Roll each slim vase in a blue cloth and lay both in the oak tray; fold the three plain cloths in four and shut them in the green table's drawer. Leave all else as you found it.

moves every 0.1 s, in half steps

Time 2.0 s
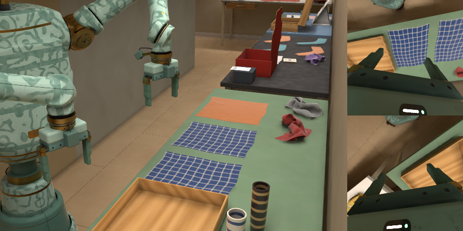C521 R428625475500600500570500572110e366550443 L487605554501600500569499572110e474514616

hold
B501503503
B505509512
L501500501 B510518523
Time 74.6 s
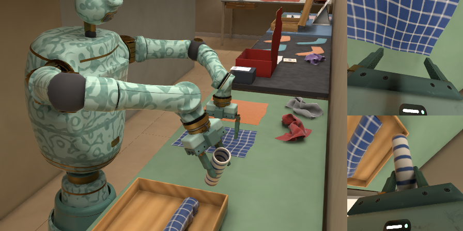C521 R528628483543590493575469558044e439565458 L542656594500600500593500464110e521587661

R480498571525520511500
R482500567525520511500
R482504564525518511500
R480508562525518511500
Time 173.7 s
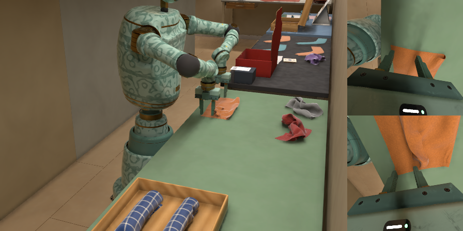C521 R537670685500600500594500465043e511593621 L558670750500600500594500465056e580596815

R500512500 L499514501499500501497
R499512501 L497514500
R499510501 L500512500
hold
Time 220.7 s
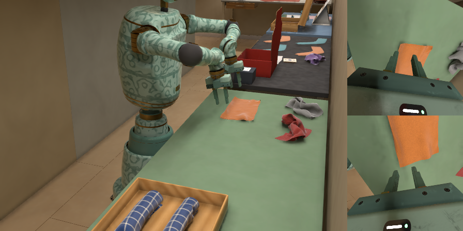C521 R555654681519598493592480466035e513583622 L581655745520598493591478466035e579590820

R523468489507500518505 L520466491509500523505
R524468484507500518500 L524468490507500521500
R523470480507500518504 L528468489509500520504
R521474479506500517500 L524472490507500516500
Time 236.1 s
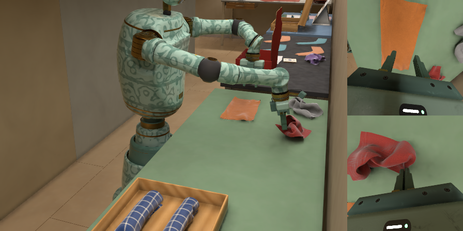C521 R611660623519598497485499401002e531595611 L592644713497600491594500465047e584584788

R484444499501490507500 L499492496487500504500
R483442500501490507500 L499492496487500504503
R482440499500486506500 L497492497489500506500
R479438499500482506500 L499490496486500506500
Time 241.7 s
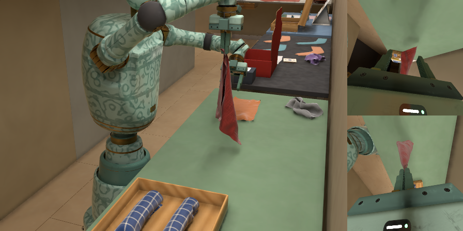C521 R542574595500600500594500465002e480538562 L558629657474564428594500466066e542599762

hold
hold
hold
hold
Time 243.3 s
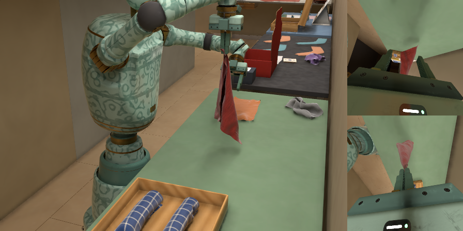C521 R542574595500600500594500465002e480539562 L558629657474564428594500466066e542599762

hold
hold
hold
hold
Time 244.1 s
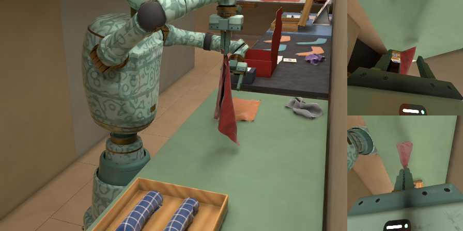C521 R542574595500600500594500465002e480539562 L558629657474564428594500466066e542599762

hold
hold
hold
hold
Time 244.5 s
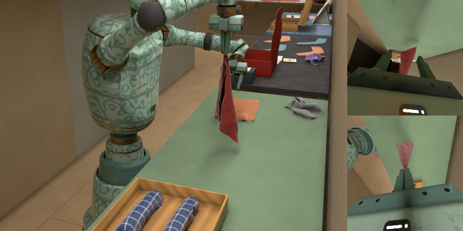C521 R542574595500600500594500465002e480539562 L558629657474564428594500466066e542599762

hold
hold
hold
hold
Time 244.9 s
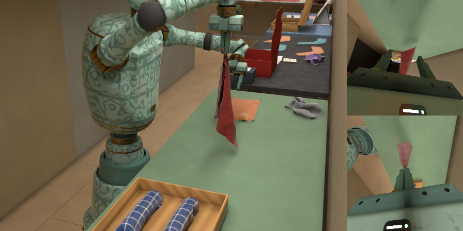C521 R542574595500600500594500465002e480539562 L558629657474564428594500466066e542599762

hold
hold
hold
hold
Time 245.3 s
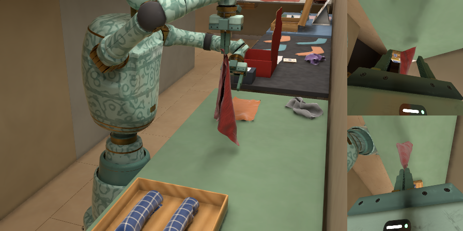C521 R542574595500600500594500465002e480539562 L558629657474564428594500466066e542599762

hold
hold
hold
hold
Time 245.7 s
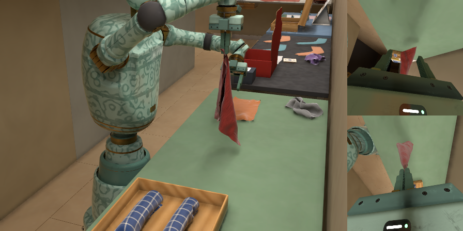C521 R542574595500600500594500465002e480539562 L558629657474564428594500466066e542599762

hold
hold
hold
hold
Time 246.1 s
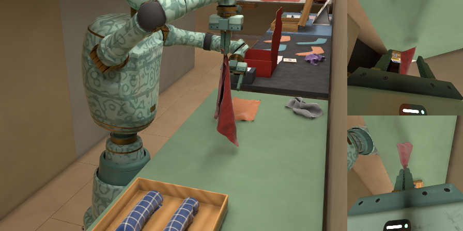C521 R542574595500600500594500465002e480539562 L558629657474564428594500466066e542599762

R499498501500508500500
R499498501500516500500
R499500501500520500500
R499500501500524500500
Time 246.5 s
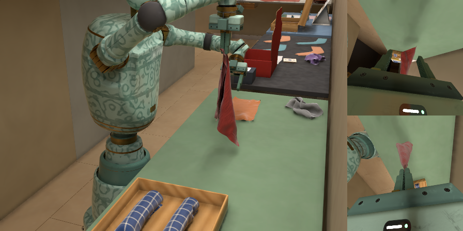C521 R542574595500600500589500454002e480539562 L558629657474564428594500466066e542599762

R499500501500526500500
R499498501500528500500
R499498501500530500500
R499498501500532500500
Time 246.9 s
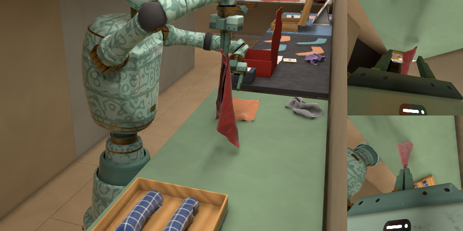C521 R542574595500600500577500436002e480539562 L558629657474564428594500466066e542599762

R499500501501534499500
R499500501500534497500
R500498500500536500500
R500498503500536500500
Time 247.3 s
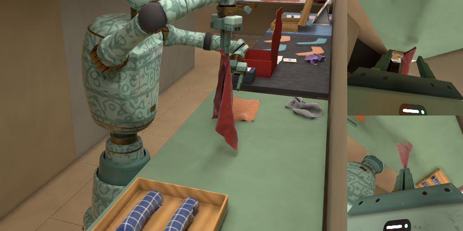C521 R542574595500600500561500420002e481540562 L558629657474564428594500466066e542599762

R500500503500536500500
R499500501500536500500
R499500501500536500500
R499498501500534500500
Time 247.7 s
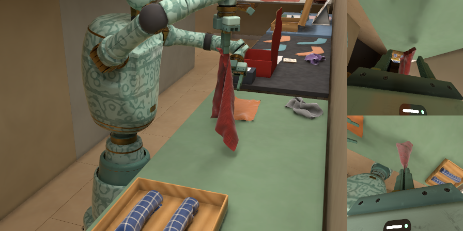C521 R542575596500600500537500407002e481540562 L558629657474564428594500466066e542599762

R499498501500532500500
R499498501500532500500
R499500501500534500500
R500500503500534500500
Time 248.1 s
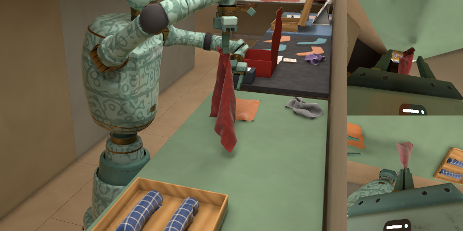C521 R542575596500600500510500400002e482541562 L558629657474564428594500466066e542599762

R500498503500534500500
R499498501499534499500
R499500501500536497500
R499500501501536499500
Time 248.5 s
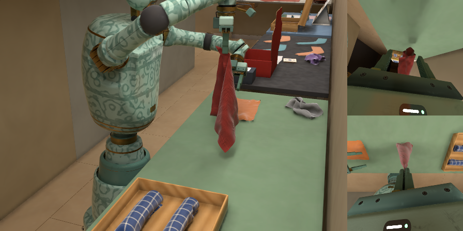C521 R542575596500600500487500401002e482541562 L558629657474564428594500466066e542599762

R500498500500538500500
R499498501500538500500
R499498501500536500500
R499500501500536500500
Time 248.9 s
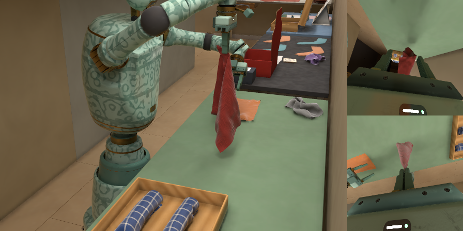C521 R542574596500600500457500410002e482542561 L558629657474564428594500466066e542599762

R499500501500534500500
R500498503500532500500
R499498501500532500500
R499498501500530500500
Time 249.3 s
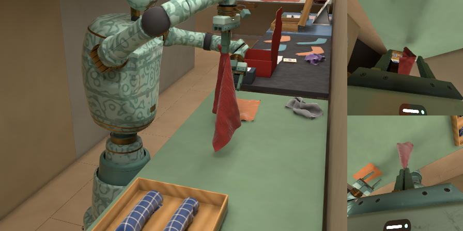C521 R542574597500600500436500423002e483542562 L558629657474564428594500466066e542599762

R500500500500526500500
R500500500500522500500
R499500501500520500500
R499498501500516500500
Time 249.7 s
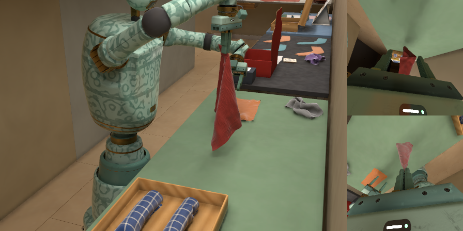C521 R542575597500600500424500435002e483543562 L558629657474564428594500466066e542599762

hold
hold
hold
hold
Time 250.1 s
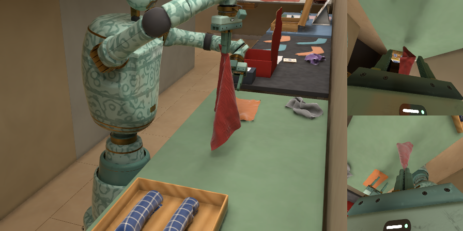C521 R542574597500600500423500436002e484543562 L558629657474564428594500466066e542599762

hold
hold
R497500500500502500500
hold
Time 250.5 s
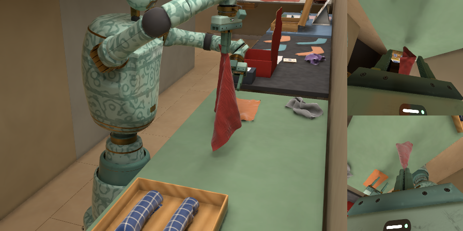C521 R542575597500600500423500437002e483543562 L558629657474564428594500466066e542599762

hold
R500498500
hold
hold
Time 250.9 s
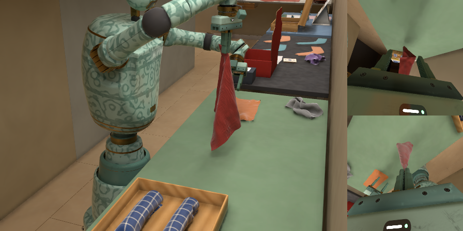C521 R542574597500600500423500436002e484543562 L558629657474564428594500466066e542599762

hold
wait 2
R499500501500508500500
R499500501501516499500
R499498501501522499500
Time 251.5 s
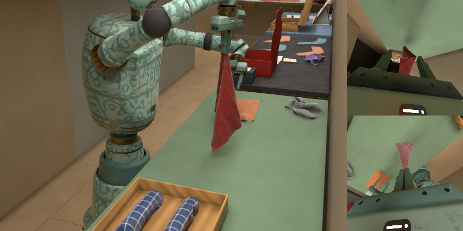C521 R542575597500600500419500441002e484543561 L558629657474564428594500466066e542599762

R499498499499526499500e503508497
R499498499499530499500
R499500501500532500500
R499500501501534501500
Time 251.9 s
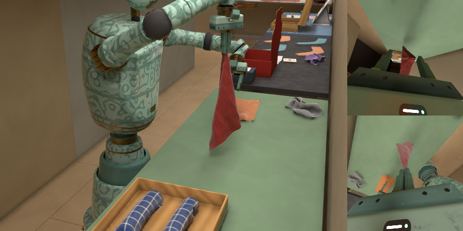C521 R542574597500600500409500460002e484545561 L558629657474564428594500466066e542599762

R499500501500534500500
R500498500500534500500
R499498499500532500500
R497498500500532500500
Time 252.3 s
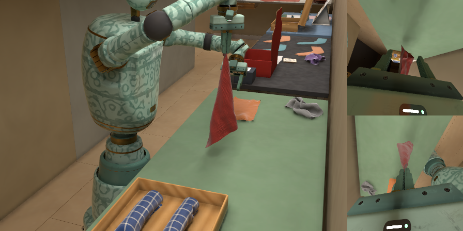C521 R542574597500600500401500484002e485546561 L558629657474564428594500466066e542599762

R497500500500532500500
R499500501500532500500
R500500500500534500500
R499498501500534500500
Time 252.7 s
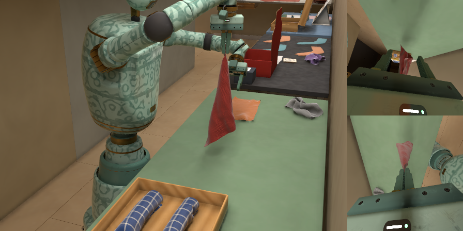C521 R542575597500600500400500508002e485546561 L558629657474564428594500466066e542599762

R499498501500536500500
R499498501499534499500
R499500499499534499500
R499500499500530500500
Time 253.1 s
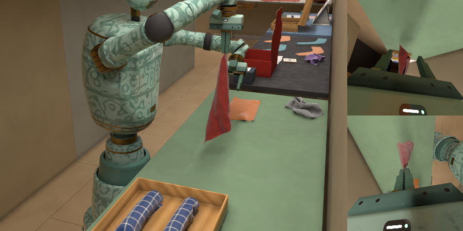C521 R542575597500600500406500534002e486547561 L558629657474564428594500466066e542599762

R500498500500526500500
R499498501500522500500
R499498501500518500500
R497500500501510499500
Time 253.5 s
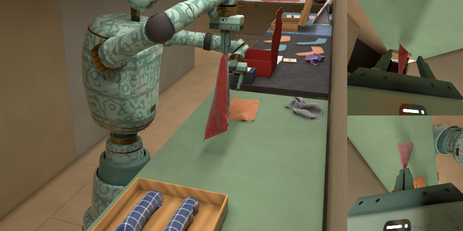C521 R542574597500600500413500549002e486548561 L558629657474564428594500466066e542599762

hold
hold
R500498500
hold
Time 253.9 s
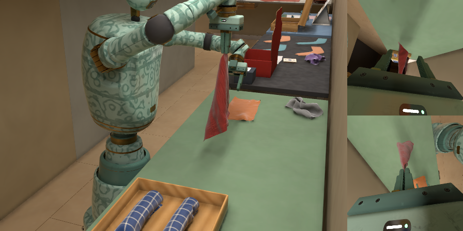C521 R542575597501600500414500550002e486548560 L558629657474564428594500466066e542599762

hold
hold
hold
hold
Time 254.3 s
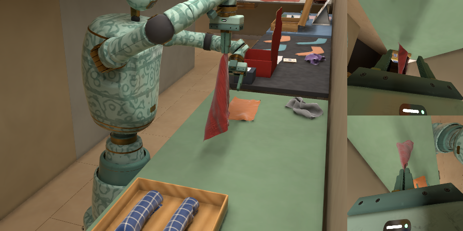C521 R542575597501600500414500550002e486548560 L558629657474564428594500466066e542599762

hold
hold
hold
hold
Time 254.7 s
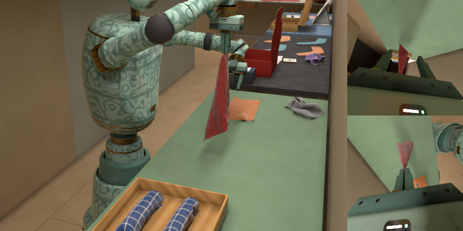C521 R542575597501600500414500550002e486548560 L558629657474564428594500466066e542599762

hold
hold
L501500484496500501496
L506502469492500503492
L508504458487500504500
